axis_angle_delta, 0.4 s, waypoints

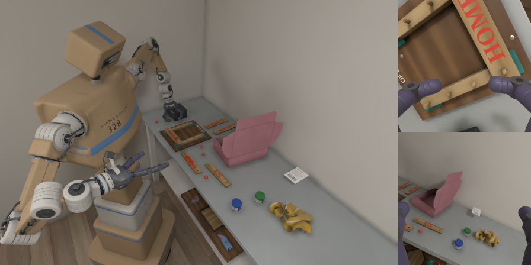R 371 -261 486, 51 86 -7, 83 -46 33, 126, tips 0 -74 146, 0 74 147. L 163 476 112, 26 -9 -96, -91 -35 -21, 49, tips 0 34 131, 0 -32 132. Base. Camera 655 -760 1030, -20 77 -61, 96 27 3

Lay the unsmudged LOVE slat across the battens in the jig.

right position: 0.0 0.0 0.0; rotation: -0.17 -0.98 0.13 0.1
left position: 3.0 2.6 1.1; rotation: 0.52 0.04 -0.86 33.7; thumb: 0.0 0.0 0.0; index: 0.0 0.0 0.0
base: 0.0 0.0 0.0
